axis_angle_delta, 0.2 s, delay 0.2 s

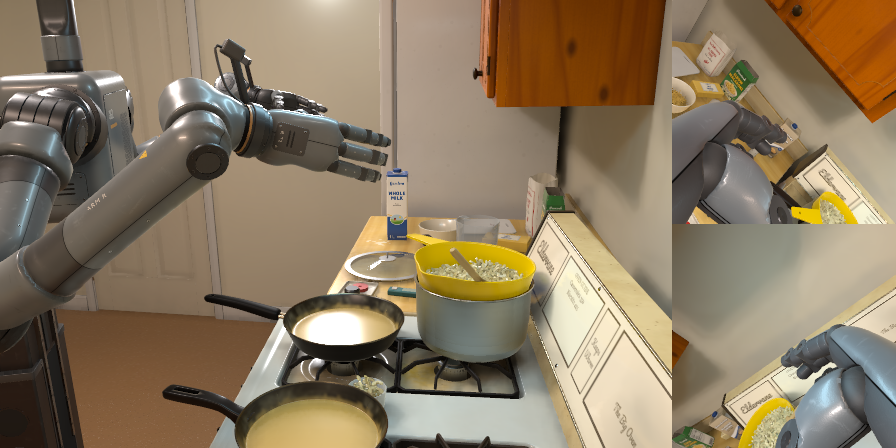R 486 -356 1391, 52 82 -25, 80 -56 -19, 96, tips 17 -13 122, 29 106 123, 6 107 125, -18 107 121. L 504 306 1374, 36 -90 -24, -89 -41 19, 96, tips 17 13 122, 29 -106 123, 6 -107 125, -18 -107 121. Base. Camera 347 -1160 1507, 15 95 -28, 99 -17 -3

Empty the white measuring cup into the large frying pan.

right position: -0.1 0.0 0.0
left position: -0.1 0.0 0.0; rotation: -0.11 -0.77 0.63 0.1
base: 0.7 0.0 -8.4
